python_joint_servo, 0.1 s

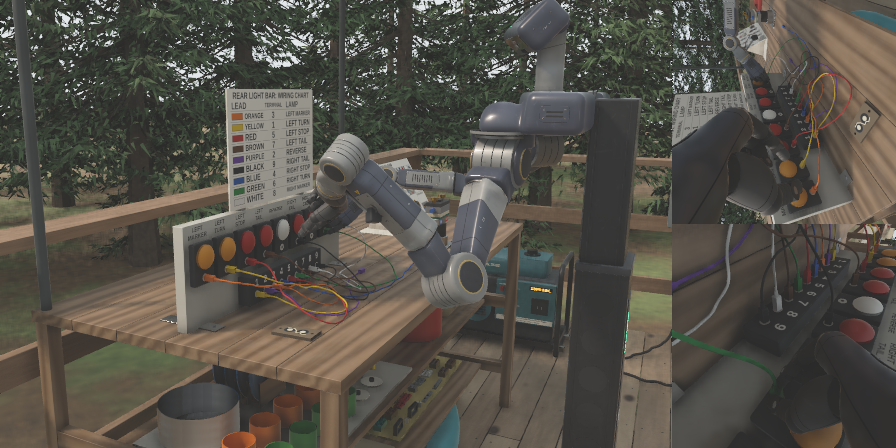R joints 42 62 -72 66 77 -45 -104, 695 -212 135, 79 -16 -59, 0 97 -26, 1, tips 17 36 123, 18 58 125, 7 45 63, -10 44 56, -22 42 51. L joints 83 53 -30 91 95 -110 -108, 402 441 286, 71 0 -71, 1 100 0, 13, tips 15 -27 124, 15 -67 126, 6 -44 74, -10 -41 66, -21 -39 59. Torso joints 646. Base. Camera -224 1534 556, 45 -87 -20, -89 -46 0
right.servo_j([0.731, 1.083, -1.260, 1.152, 1.336, -0.786, -1.810])
right.gripper.move(0.001)
right.move_thumb(0.017, 0.036, 0.123)
right.move_index(0.018, 0.058, 0.125)
right.move_middle(0.007, 0.045, 0.063)
right.move_ring(-0.010, 0.044, 0.056)
right.move_little(-0.022, 0.042, 0.051)
left.servo_j([1.442, 0.922, -0.523, 1.591, 1.661, -1.926, -1.889])
left.gripper.move(0.013)
left.move_thumb(0.015, -0.027, 0.124)
left.move_index(0.015, -0.067, 0.126)
left.move_middle(0.006, -0.044, 0.074)
left.move_ring(-0.010, -0.041, 0.066)
left.move_little(-0.021, -0.039, 0.059)
torso.move(0.646)
base.move(0.000, 0.000, 0.000)

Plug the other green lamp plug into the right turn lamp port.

right.servo_j([0.737, 1.079, -1.263, 1.162, 1.326, -0.783, -1.802])
right.gripper.move(0.002)
right.move_thumb(0.017, 0.034, 0.123)
right.move_index(0.017, 0.060, 0.125)
right.move_middle(0.007, 0.045, 0.062)
right.move_ring(-0.010, 0.043, 0.055)
right.move_little(-0.021, 0.041, 0.051)
left.servo_j([1.444, 0.921, -0.522, 1.593, 1.663, -1.927, -1.888])
left.move_ring(-0.010, -0.041, 0.065)
left.move_little(-0.021, -0.038, 0.059)
